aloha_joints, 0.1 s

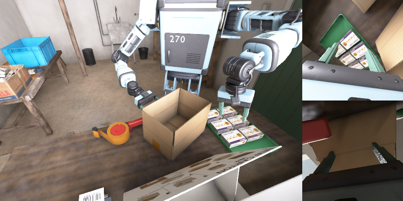R joints 34 41 -57 95 135 -16 84, 461 -81 92, 48 85 -21, -87 49 0, 100. L joints 108 35 -115 86 91 -80 29, 517 262 184, -2 20 -98, -36 -91 -18, 75. Torso joints 504. Base. Camera 1029 84 586, -76 -26 -59, -31 95 -2
[1.885, 0.603, -1.999, 1.495, 1.583, -1.388, 0.508, 0.68, 0.598, 0.712, -0.987, 1.652, 2.354, -0.278, 1.474, 0.91, 0.504, 0.000, 0.000, 0.000]

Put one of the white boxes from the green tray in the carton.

[1.802, 0.616, -2.014, 1.439, 1.576, -1.334, 0.139, 0.68, 0.595, 0.710, -0.985, 1.650, 2.355, -0.281, 1.472, 0.91, 0.504, 0.000, 0.000, 0.000]
